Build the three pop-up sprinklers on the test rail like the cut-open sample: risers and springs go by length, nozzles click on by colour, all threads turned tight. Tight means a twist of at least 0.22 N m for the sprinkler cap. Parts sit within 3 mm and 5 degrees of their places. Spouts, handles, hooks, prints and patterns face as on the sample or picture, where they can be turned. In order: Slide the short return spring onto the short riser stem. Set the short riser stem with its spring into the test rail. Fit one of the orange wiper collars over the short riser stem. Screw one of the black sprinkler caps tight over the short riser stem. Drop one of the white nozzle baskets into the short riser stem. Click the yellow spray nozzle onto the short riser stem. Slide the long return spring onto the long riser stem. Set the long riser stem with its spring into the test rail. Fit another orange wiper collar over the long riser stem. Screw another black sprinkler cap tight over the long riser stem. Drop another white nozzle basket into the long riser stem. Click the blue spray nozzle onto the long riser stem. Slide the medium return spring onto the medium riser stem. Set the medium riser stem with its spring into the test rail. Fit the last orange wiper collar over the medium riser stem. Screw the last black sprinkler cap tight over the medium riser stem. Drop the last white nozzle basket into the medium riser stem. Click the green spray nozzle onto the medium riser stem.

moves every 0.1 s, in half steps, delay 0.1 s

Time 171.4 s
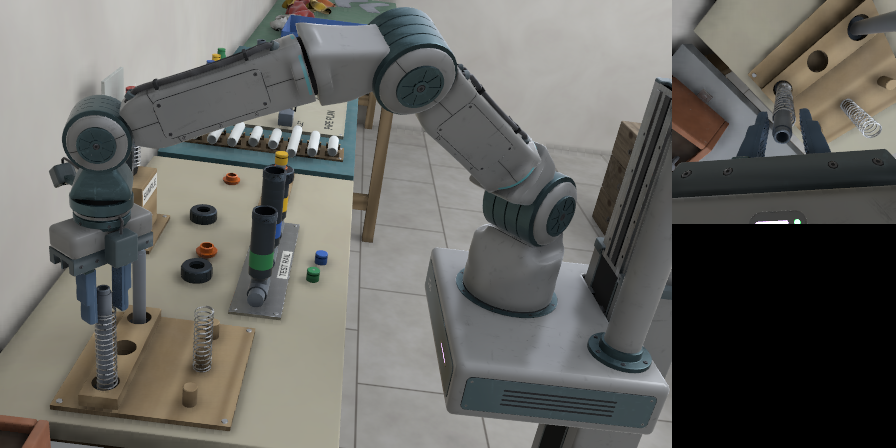C526 R444628432500600500559500580034e526547455

R500488500
hold
hold
R500500500500500500478
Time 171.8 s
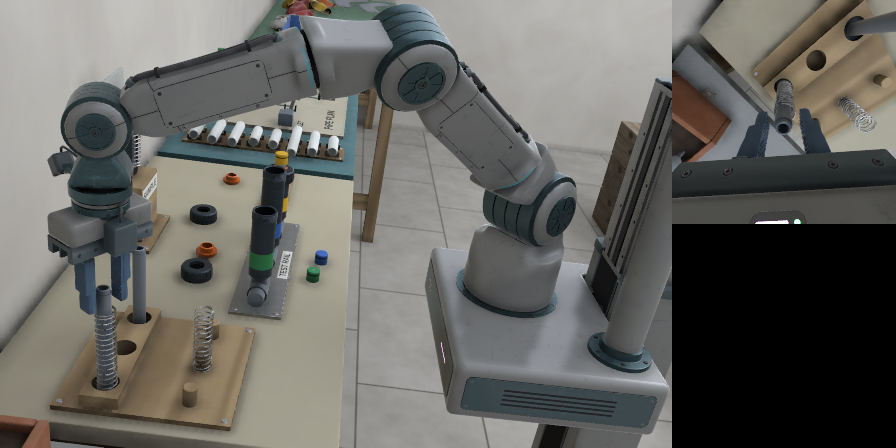C526 R444626432500600500560500580034e526547455

hold
hold
hold
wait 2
R500474500
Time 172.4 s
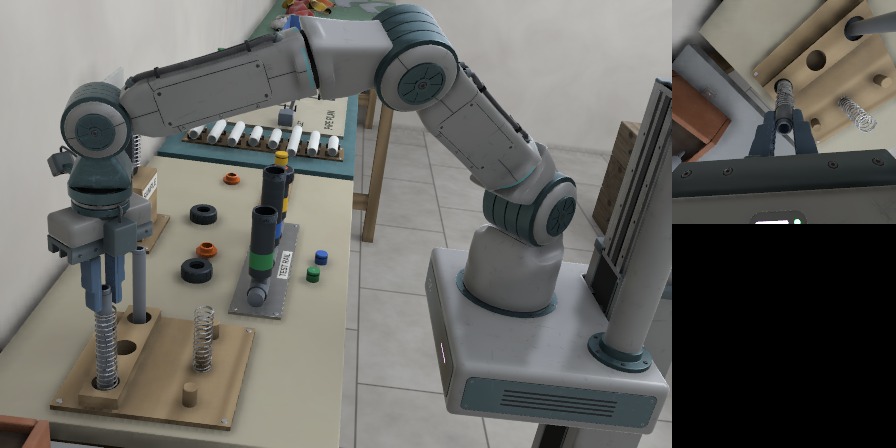C526 R444626432500600500560500580018e526547455

R502446501
R503428508500502500500
R508428521
R517432541500504500500
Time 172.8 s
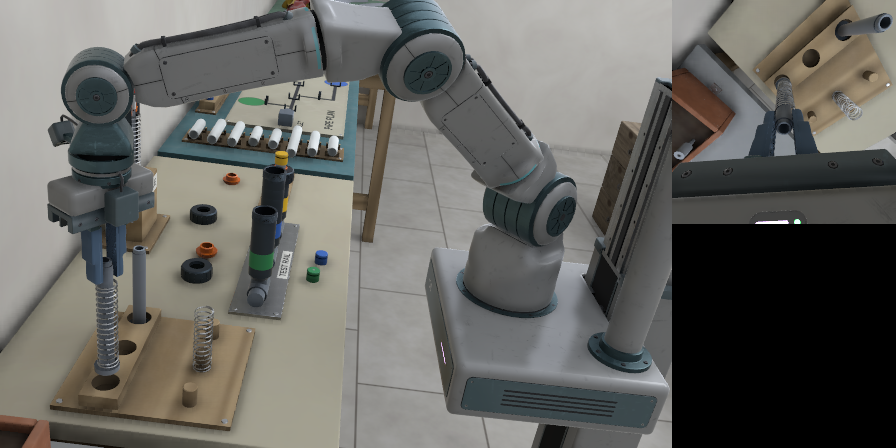C526 R445613434500600500560500580018e529542458

R528436562498506499500
R536444580498506499500
R540456588501506498500
R541462589501506498500
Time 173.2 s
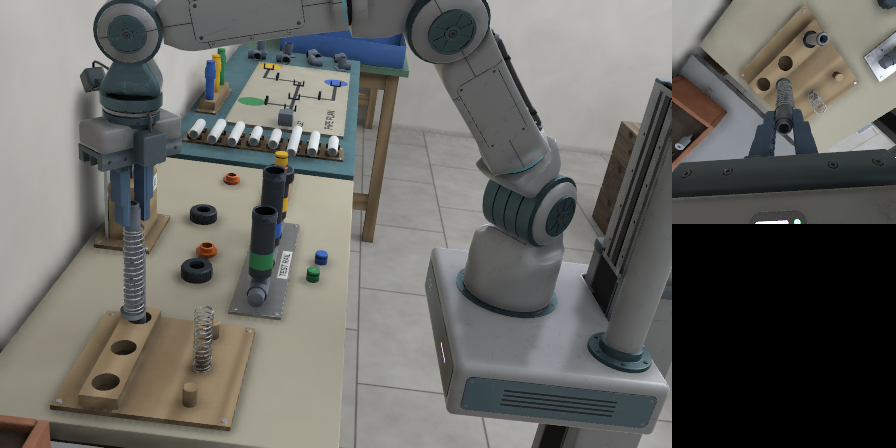C526 R452601450500600500564500577018e537531466

R543466591500506500500
R543466594500504500500
R543466594501506498500
R542466592501506498500
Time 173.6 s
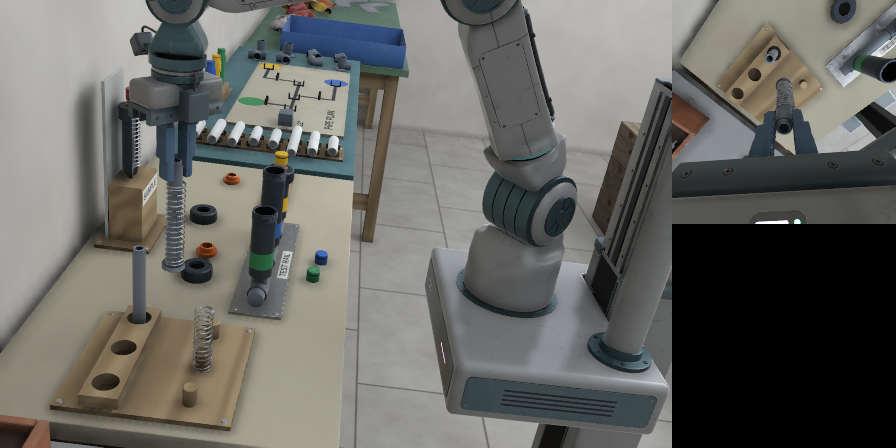C526 R460593470500600500567500574018e547522476

R540468591500506500500e542472537
R542466592500506500500
R543466591
R543468591501504498500
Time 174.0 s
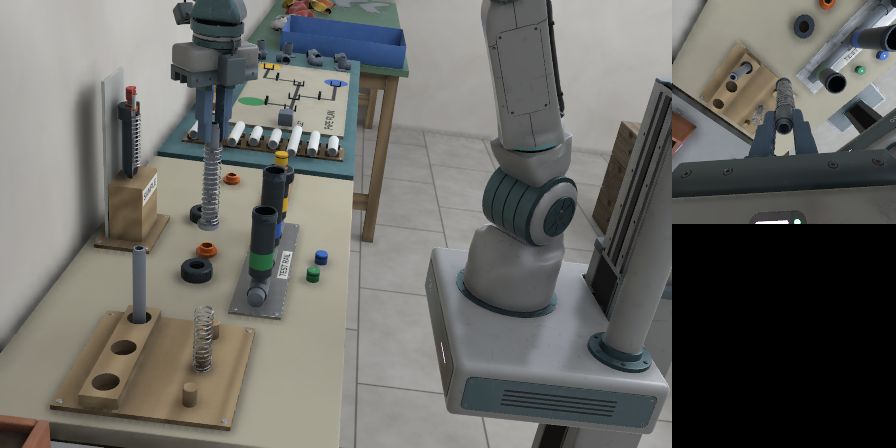C526 R469586490500600500570500572018e556516485

R542468592500506500500
R542466592500506500500
R542466592500506500500
R540468591501506498500
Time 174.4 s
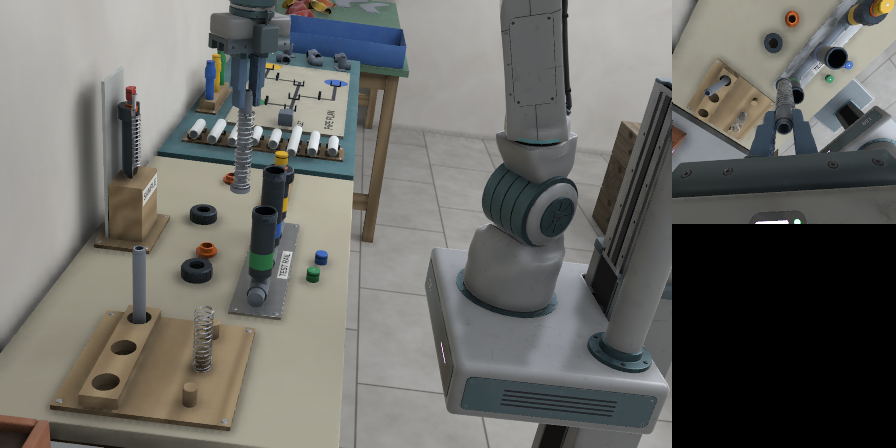C526 R478579510500600499573501569018e564513493

R538472587501506498500
R535478578
R530486563500502500500
R518500540
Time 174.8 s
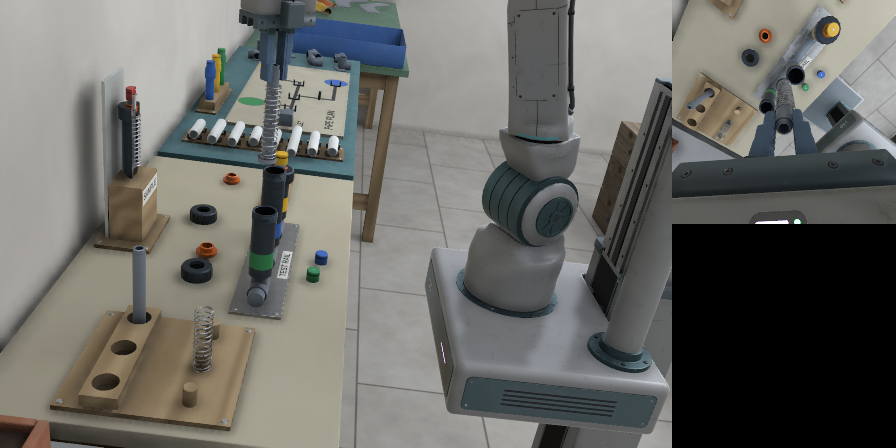C526 R485575527500600500575500566018e567512498

R510512519
R502512507
hold
R500500500
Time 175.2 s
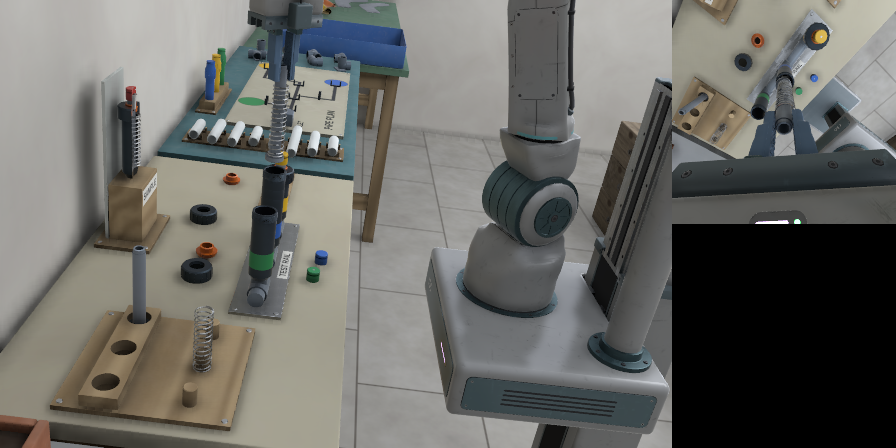C526 R486577530500600500575500566018e567512498

hold
R501502498
R502510501
R505520504
R505524504
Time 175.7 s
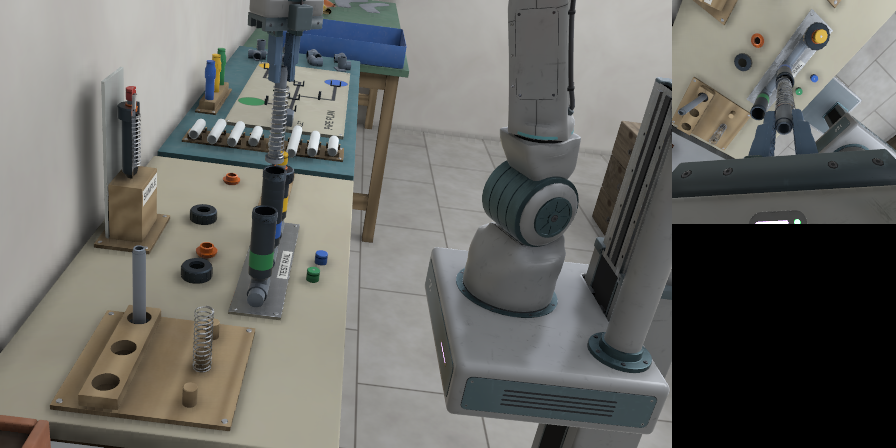C526 R487578530500600500575500566018e568511499

R503524500
R501530498
R500538500
R500546500
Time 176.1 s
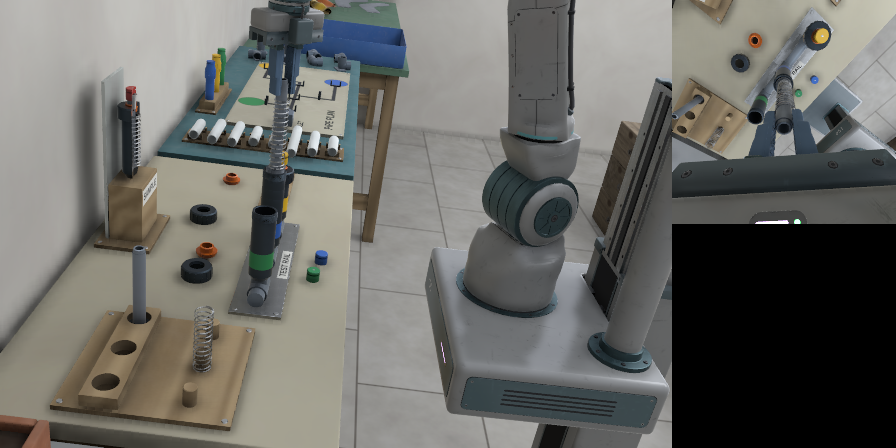C526 R487584530500600500575500566018e567512498

R500550500
R500552500502500501500
R502552501
R502558501
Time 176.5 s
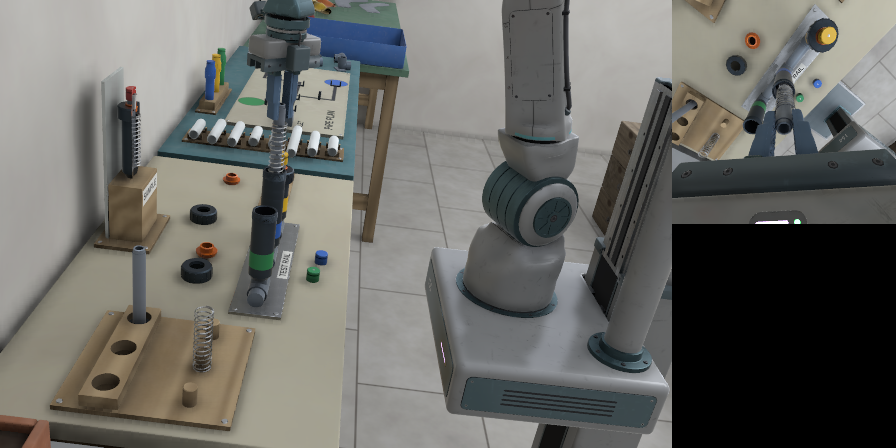C526 R487595530500600500575500567018e564512497

R502564501e471508485
R502568501
R500564500
R502550501
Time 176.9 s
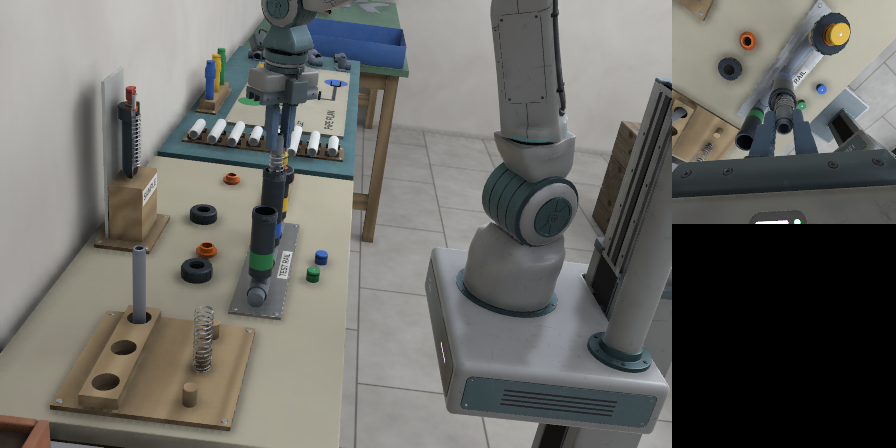C526 R487609530500600500575500566018e557514495

R502534501
R502516501
R500504500
hold
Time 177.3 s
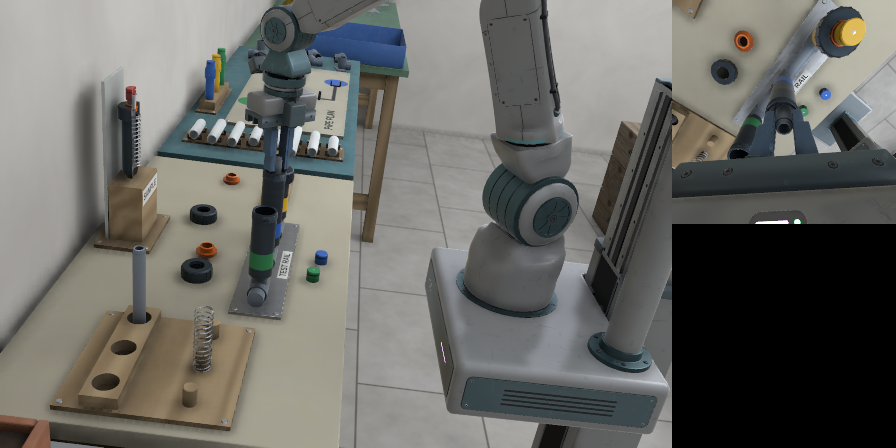C526 R487615530499600500575501567018e555515494

hold
R500500500500500500500
hold
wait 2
R500500500500500500511
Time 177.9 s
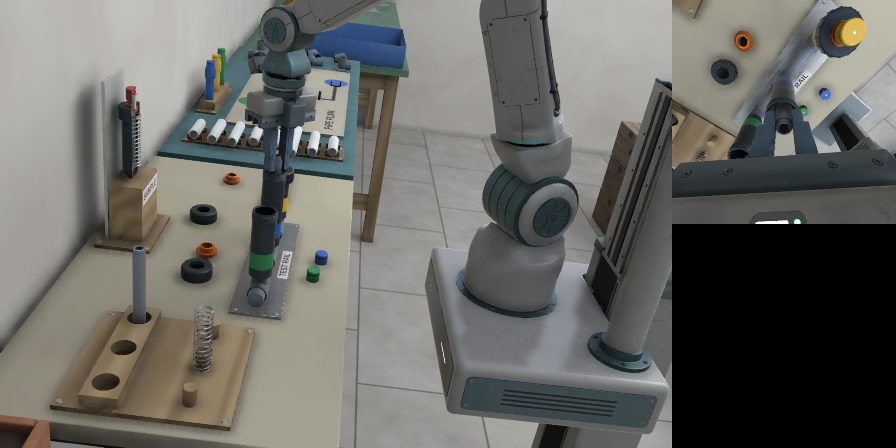C526 R487615530499600500575500567018e555515494

hold
hold
hold
R500490500
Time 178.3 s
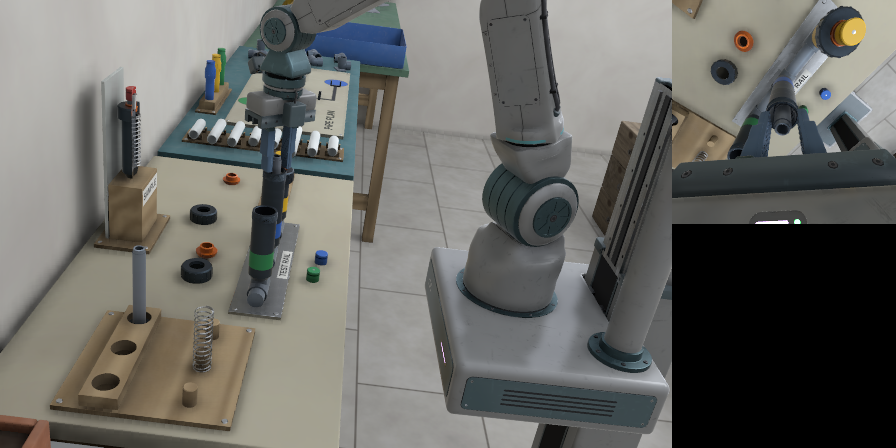C526 R487615530499600500575500566029e555515494

R500468500
R502446501
R500436503
R495446514500500500511
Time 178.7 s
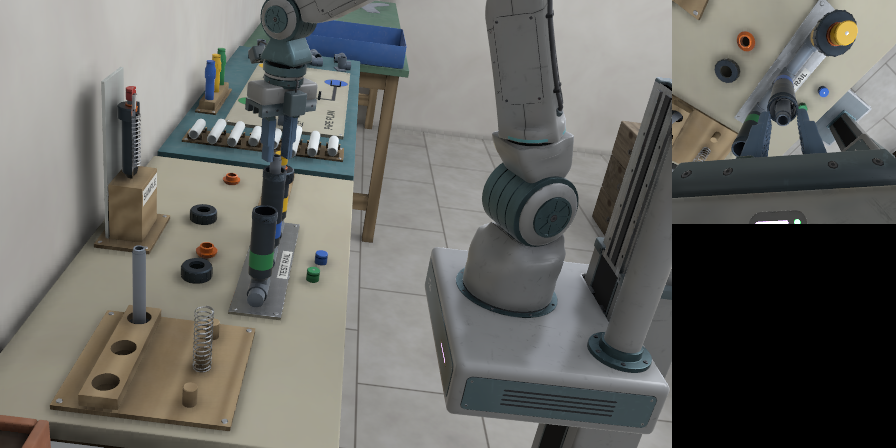C526 R487607531499600500575500566029e561513496

R486472541
R477502565
R473528583
R472542590
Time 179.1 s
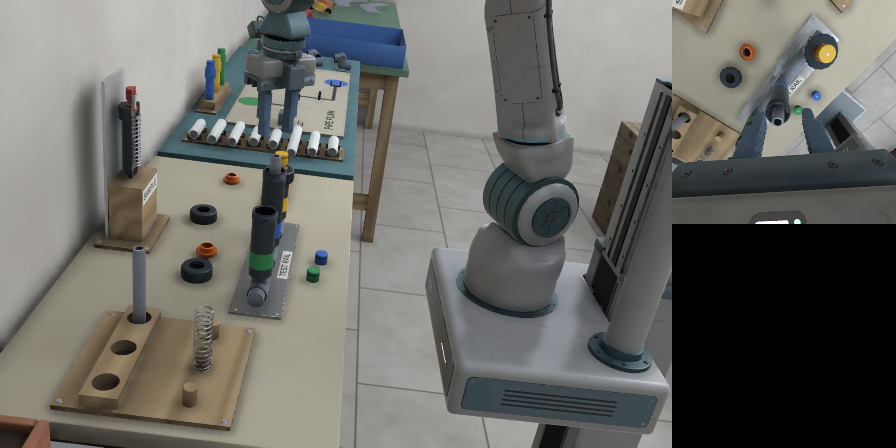C526 R483603540500600500575500566040e552516497

R473550591
R472552590
R472552590
R472550590
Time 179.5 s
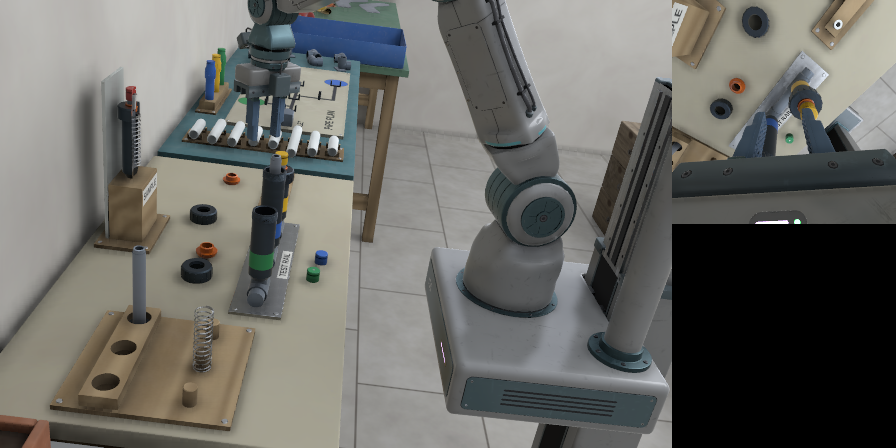C526 R477614560500600499575500567040e535525505

R472550590
R472550590e438558555
R472552590
R473552588
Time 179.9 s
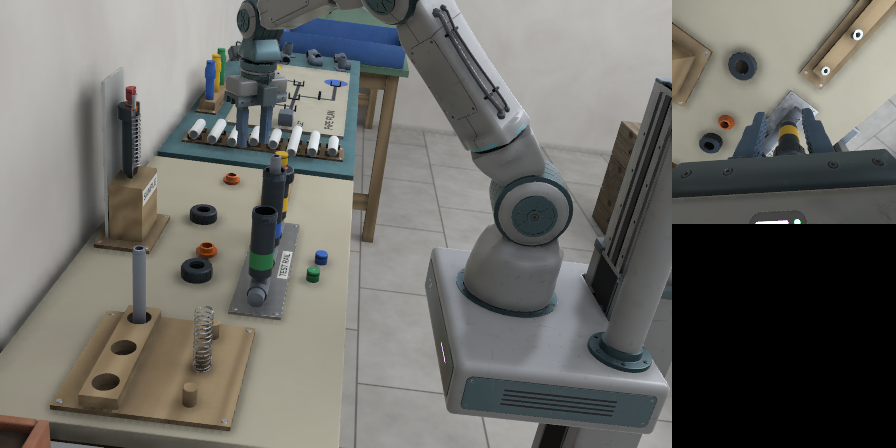C526 R470624579500600499575500567040e521538517

R473552588
R472550590
R472552590
R472552587
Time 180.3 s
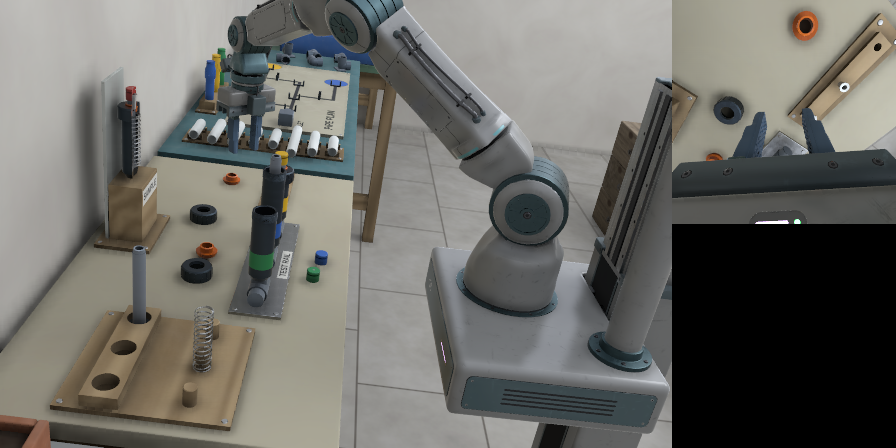C526 R464636598500600499575500567040e514554534

R473552583
R476550572
R482548554
R488542535
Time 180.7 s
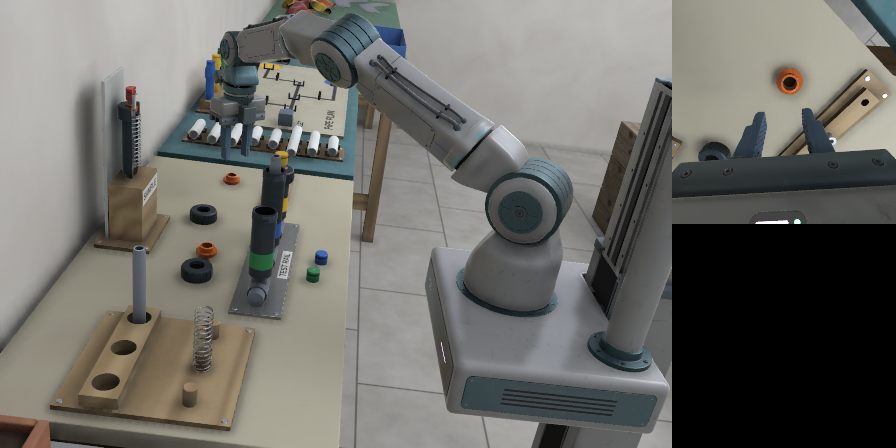C526 R459647615500600499575500566040e512572549

R494536516
R497528503
R500514497
hold
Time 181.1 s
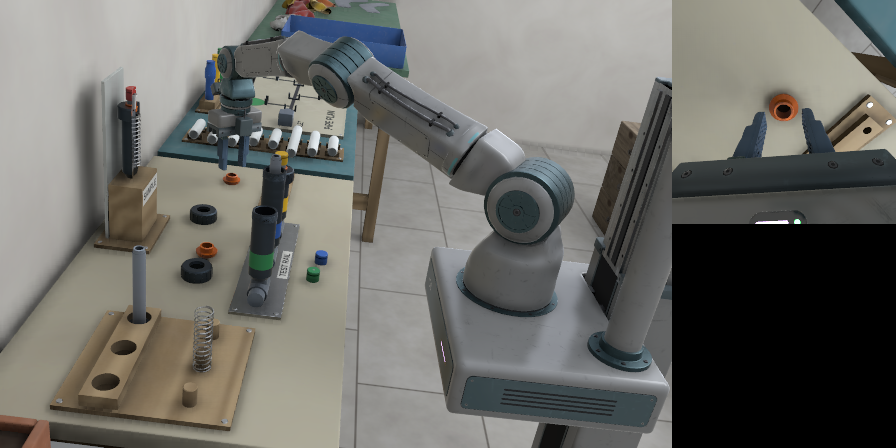C526 R457654618500600500575500566040e512577551

hold
hold
R500512500
R502526501
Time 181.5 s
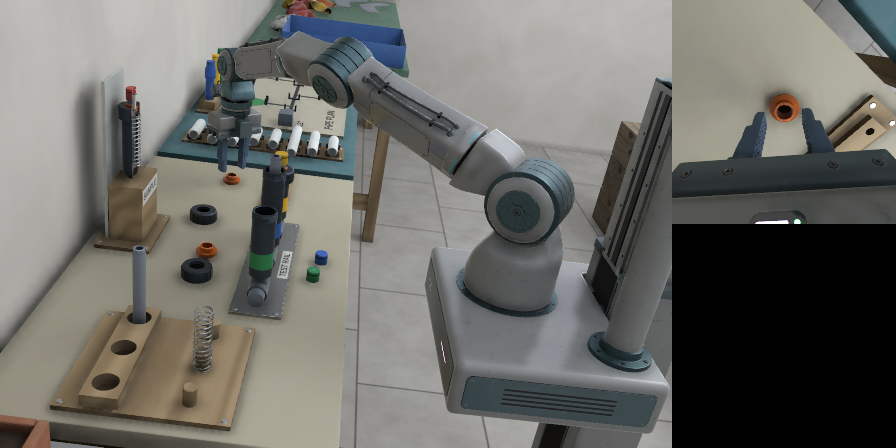C526 R457655618500600500575500566040e511577551

R502528501
R500520500
R501512498
hold
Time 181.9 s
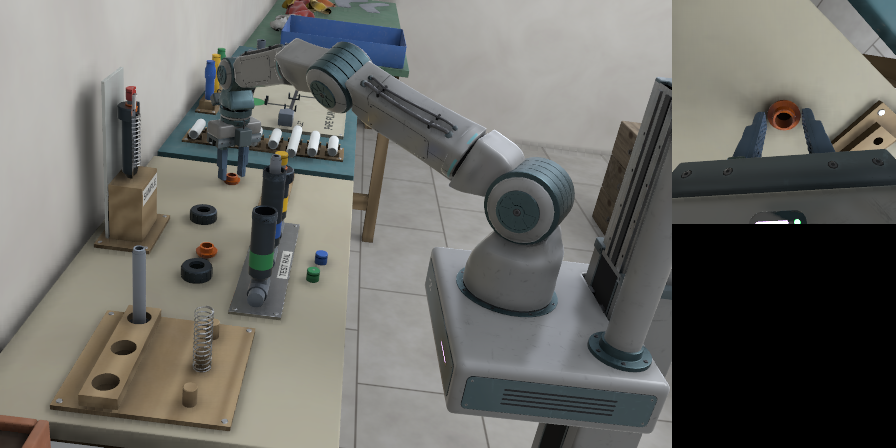C526 R458660618500600500575500566040e511580551

hold
R500498500
R500498500500500500478
hold
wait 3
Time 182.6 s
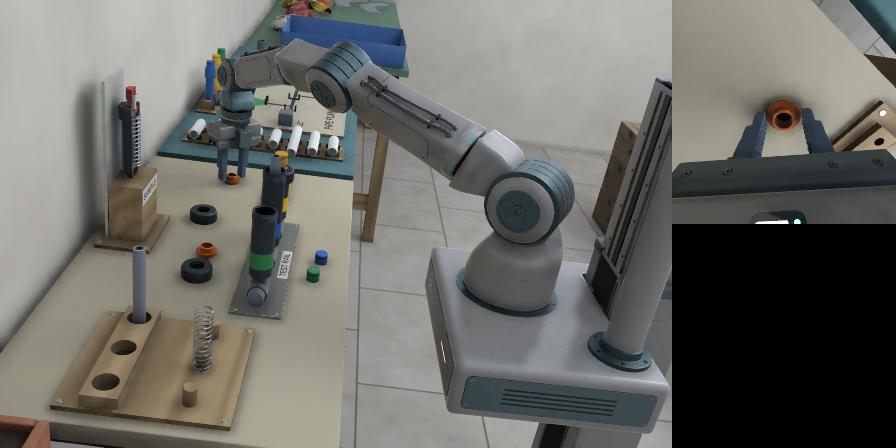C526 R458659618500600500575500566040e511579551

hold
hold
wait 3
R501472496
R504442490
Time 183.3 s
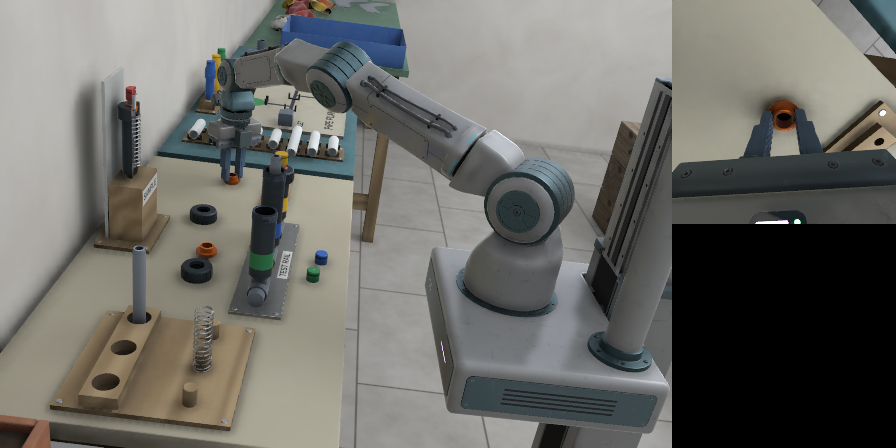C526 R458659618500600500575500566025e511578551

R507420477e502444467
R512416462
R516416442
R522420429
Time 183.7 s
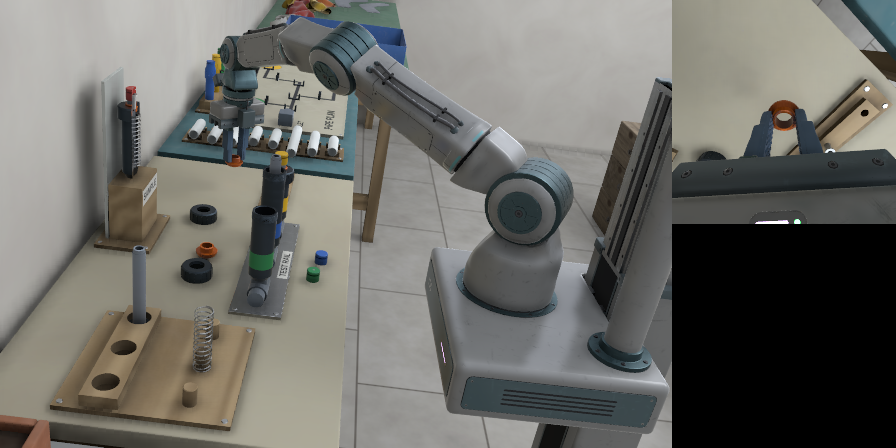C526 R460642611499600500575500566025e513563541

R526432416
R528440407
R530446402
R530448402
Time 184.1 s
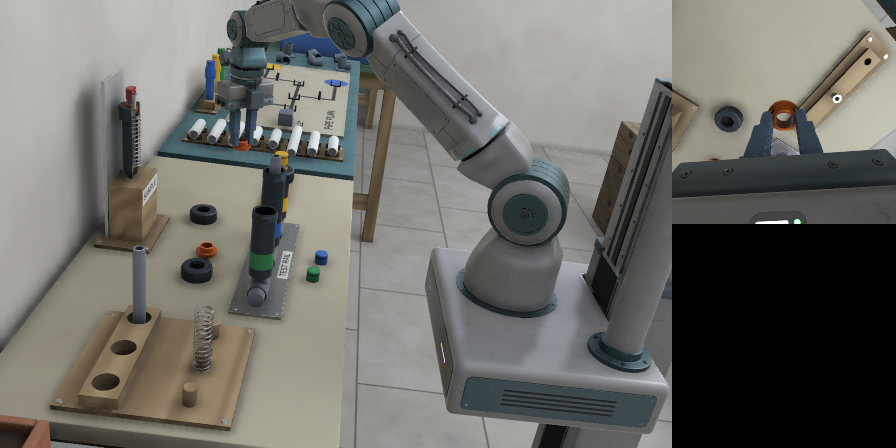C526 R466628593499600500575501567025e519543524

R530450402
R530450402e547438425
R529450400
R529450400
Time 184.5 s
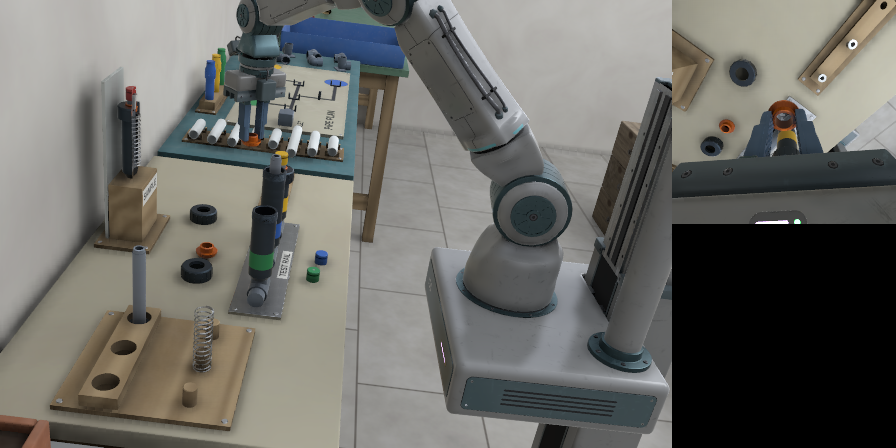C526 R473617572499600500575501567025e530529508

R530448402
R530448402
R530452399
R530456402500500497500
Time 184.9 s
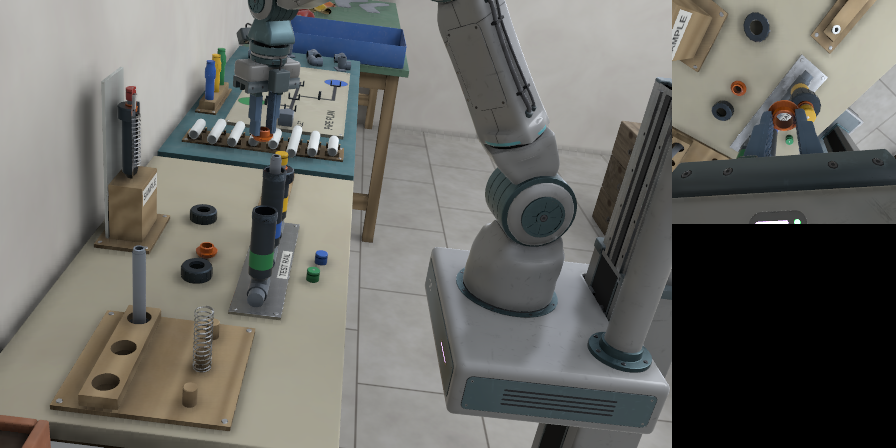C526 R480607551499600500575501567025e547518498

R528466410
R523480419
R516500445
R509516468
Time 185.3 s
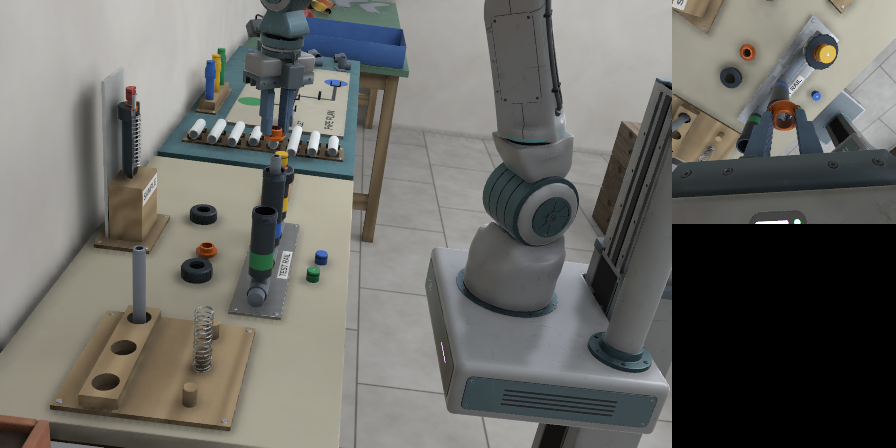C526 R486601532500600500575500567025e561513496

R502516489
R500506497
hold
hold
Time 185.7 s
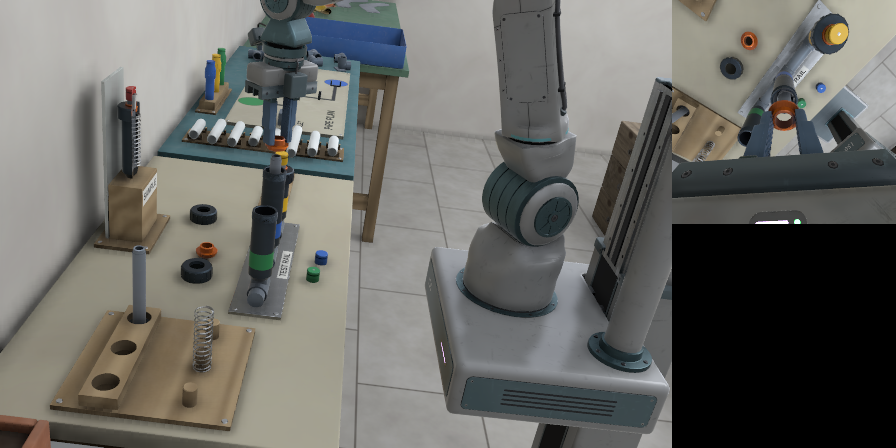C526 R487603530500600500575500566025e561513496

R500510500
R502520501
R502526501
R502526501
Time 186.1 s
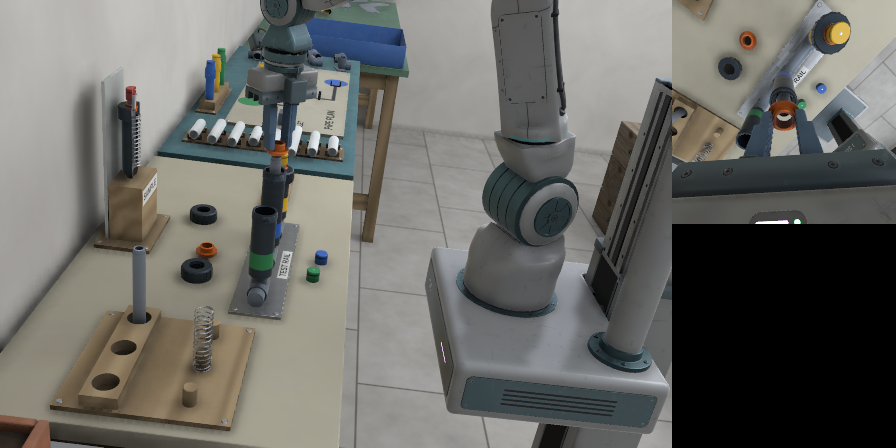C526 R487607530500600500575500566025e560514495

R500530500
R500536500
R500536500
R502530501
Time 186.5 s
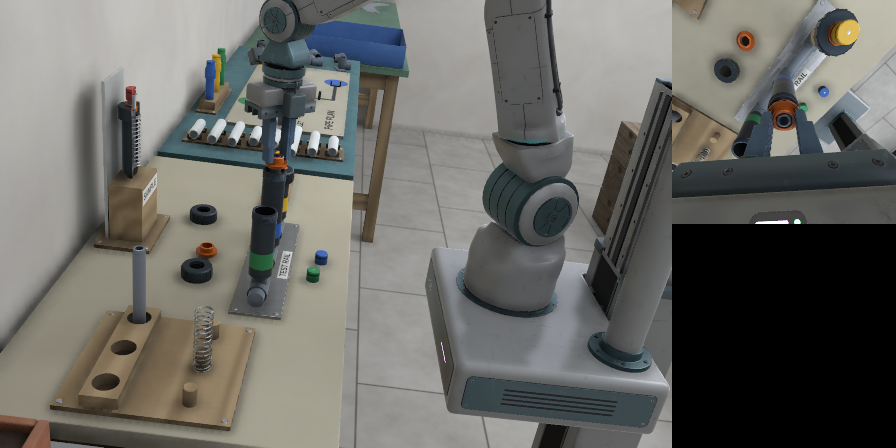C526 R487613530500600500575500566025e556515495

R502520501
R502512501500502500504
hold
hold
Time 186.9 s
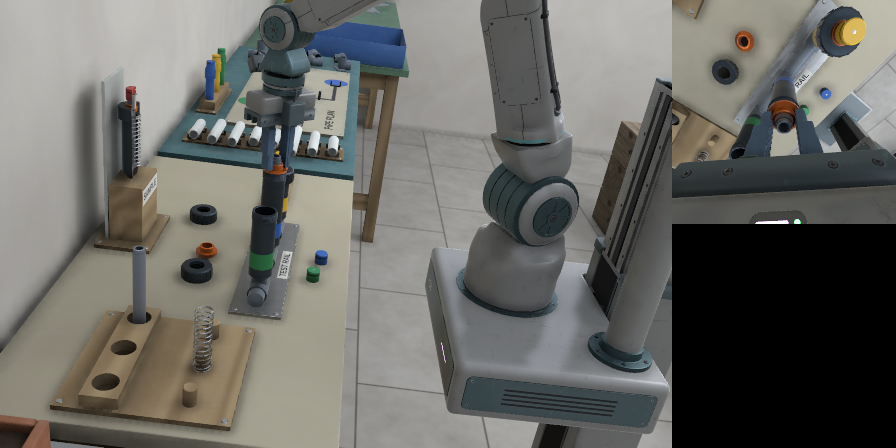C526 R487615530499600500575500566025e556515495

hold
hold
R500500500500500500500
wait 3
R499500502500500500510
